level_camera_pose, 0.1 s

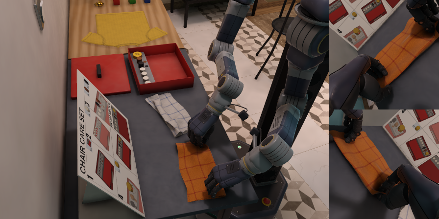R 153 836 710, 0 100 0, -82 0 -58, 0, tips 15 33 124, 20 47 124, 5 46 124, -12 47 122, -27 49 109. L 205 837 535, 0 100 0, 100 0 -1, 26, tips 16 -30 123, 21 -70 125, 4 -73 125, -12 -76 121, -27 -78 109. Base. Camera 1633, 2 69 73, 100 -3 0
R538709427500600500418500442000t500500500i500500500m500500500r500500500l500500500 L551709384500600500600500499026t500500500i500500500m500500500r500500500l500500500 B500500500

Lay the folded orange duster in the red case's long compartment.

Rt503525490i500487494m500496498 L551710384500600500600500499042t500511501i500494500m500497500
